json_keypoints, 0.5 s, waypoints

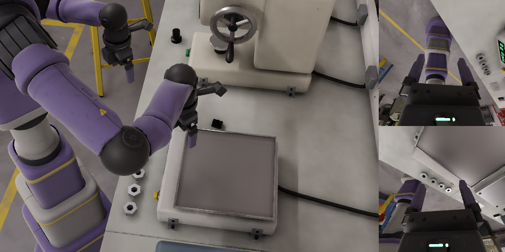R 268 -282 174, 0 0 -100, 0 -100 0, 68. L 277 -7 144, 0 0 -100, 0 -100 0, 68. Camera -91 -773 1015, 37 47 -80, 79 -61 1
{"right": {"points": [268.4, -282.1, 294.3, 268.1, -237.9, 174.4, 268.2, -325.9, 174.2]}, "left": {"points": [277.6, -7.0, 264.3, 277.2, -51.0, 144.3, 277.3, 37.0, 144.3]}}

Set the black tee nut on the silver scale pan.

{"right": {"points": [267.8, -281.6, 267.1, 267.6, -237.6, 147.1, 267.6, -325.6, 147.1]}, "left": {"points": [276.8, -6.6, 236.6, 276.7, -50.5, 116.6, 276.7, 37.5, 116.6]}}
